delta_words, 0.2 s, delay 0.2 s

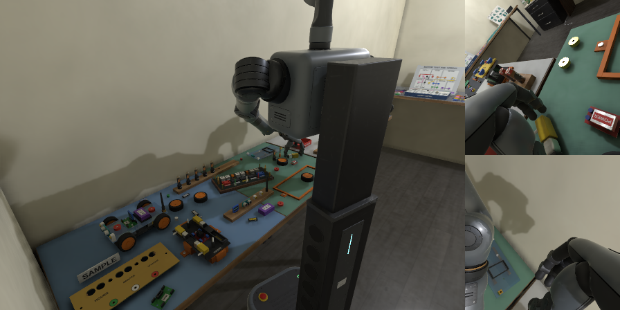R 329 363 1377, 0 100 0, -88 1 48, 27, tips 17 25 123, 25 69 125, 6 69 125, -13 40 67. L 321 608 1296, -5 99 12, -97 -2 -22, 74, tips 17 -1 124, 28 -92 125, 6 -92 125, -13 -41 66. Base. Camera 632, -1 42 91, 100 4 0

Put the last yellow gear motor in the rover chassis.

R right 0 close 1t500500500i500500500r500500500 L right 0 close 30t500486500i499511500m500512500r500500499 B500500500
